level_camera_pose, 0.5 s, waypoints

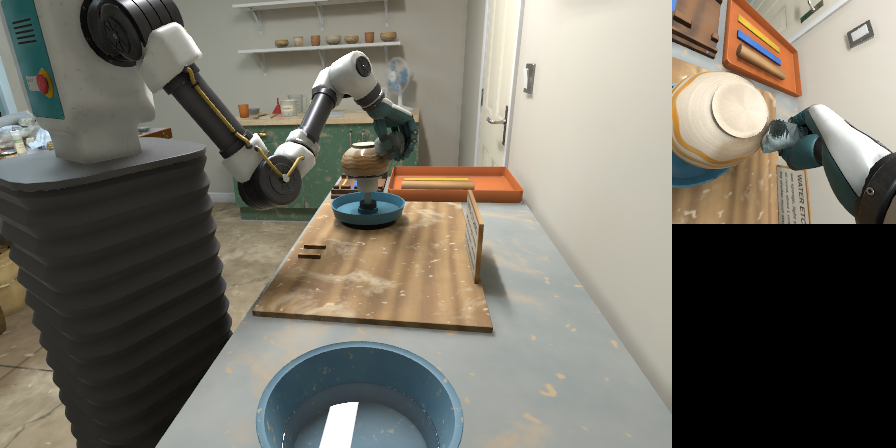R 134 220 1003, 19 95 -24, 71 4 70, 0, tips 15 47 121, 22 59 125, 4 55 125, -13 51 122, -28 54 109. Base. Camera 412, -2 36 93, 100 5 0
R534555501519595476571504570000t500500500i500500500m500500500r500500500l500500500 B500500500

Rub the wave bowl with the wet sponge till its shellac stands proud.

R526556494512596476583504556000t504518491i498484494m501493497
